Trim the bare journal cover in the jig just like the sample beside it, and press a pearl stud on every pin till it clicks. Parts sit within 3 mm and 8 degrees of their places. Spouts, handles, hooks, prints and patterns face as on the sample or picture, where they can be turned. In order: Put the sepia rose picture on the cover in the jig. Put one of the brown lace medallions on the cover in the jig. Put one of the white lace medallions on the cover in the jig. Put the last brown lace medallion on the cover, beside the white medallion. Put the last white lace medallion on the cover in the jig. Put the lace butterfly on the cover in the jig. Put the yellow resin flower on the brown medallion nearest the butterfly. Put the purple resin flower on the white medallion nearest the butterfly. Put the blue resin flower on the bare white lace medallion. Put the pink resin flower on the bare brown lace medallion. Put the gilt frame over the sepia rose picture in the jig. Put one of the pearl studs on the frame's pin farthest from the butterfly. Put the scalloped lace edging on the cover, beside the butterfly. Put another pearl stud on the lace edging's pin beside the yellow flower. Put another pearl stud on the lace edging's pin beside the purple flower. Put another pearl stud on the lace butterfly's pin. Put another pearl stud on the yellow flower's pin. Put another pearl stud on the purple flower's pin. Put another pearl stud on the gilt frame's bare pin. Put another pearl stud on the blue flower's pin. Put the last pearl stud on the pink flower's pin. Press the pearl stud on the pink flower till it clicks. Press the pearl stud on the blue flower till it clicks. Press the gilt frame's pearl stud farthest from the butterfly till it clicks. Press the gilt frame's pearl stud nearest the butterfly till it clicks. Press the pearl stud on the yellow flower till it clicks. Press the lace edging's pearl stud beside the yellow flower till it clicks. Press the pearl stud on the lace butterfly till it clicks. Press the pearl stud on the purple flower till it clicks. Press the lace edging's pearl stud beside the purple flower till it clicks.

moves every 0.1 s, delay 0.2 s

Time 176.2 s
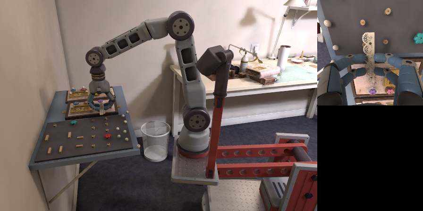C527 R435632503500600499403500477017t518483630i518515630m482516630r482483630e523537499

R509502545
R507507534
R504512523
R502511511
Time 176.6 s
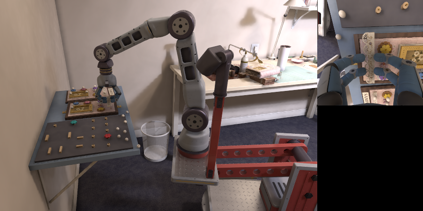C527 R439632523500600499403500477017t518483630i518515630m482516630r482483630e526536503

R500507504
R500504500
hold
hold
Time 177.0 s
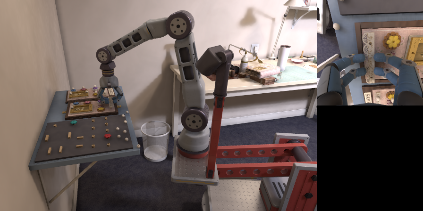C527 R440636527500600500403500477017t518483630i518515630m482516630r482483630e524537504

hold
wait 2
R499501501499500501500
R499502501i500493497m500490494
R499502501
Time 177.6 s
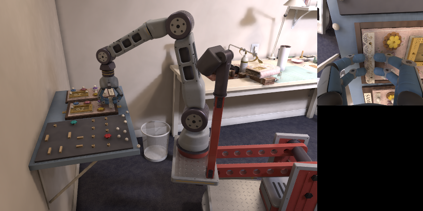C527 R440637527500600500403500477017t518483630i518515630m482516630r482483630e524537504

R500503500
R500504500
R500505500
R500506500
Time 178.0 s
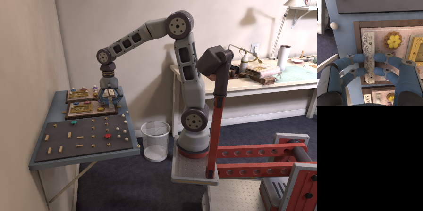C527 R440638527499600499403499477017t518483630i518515630m482516630r482483630e524537505

R500506500
R500506500
R500504500
R500502500
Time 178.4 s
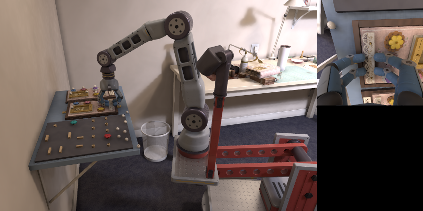C527 R440640527499600499403499477017t518483630i518515630m482516630r482483630e523537505

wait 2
Rt500503499i500496499m500494498r500505498
R500500500t500500501i500499500m500499500r500501500
Rt500499500i500501500m500501500r500499500
hold
Rt500498500i500502500m500502500r500498500
hold
Rt500499500r500498500
hold
R500499500
